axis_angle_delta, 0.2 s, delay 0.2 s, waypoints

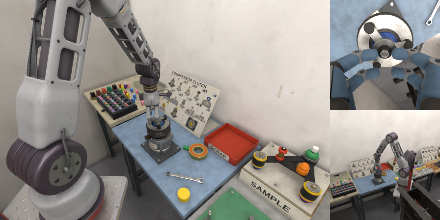R 653 -186 207, 1 0 -100, -99 -12 -1, 20, tips 18 -18 131, 18 18 131, -18 18 131, -18 -17 130. Base. Camera -16 -313 709, 82 9 -56, 7 -100 -6

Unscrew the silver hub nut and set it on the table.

position: 0.7 0.0 0.0; rotation: 0.00 0.01 -1.00 23.3; gripper: 0.7; thumb: 0.0 0.7 0.0; index: 0.0 -0.8 0.0; middle: 0.0 -0.8 0.0; ring: 0.0 0.7 0.0
base: 0.0 0.0 0.0
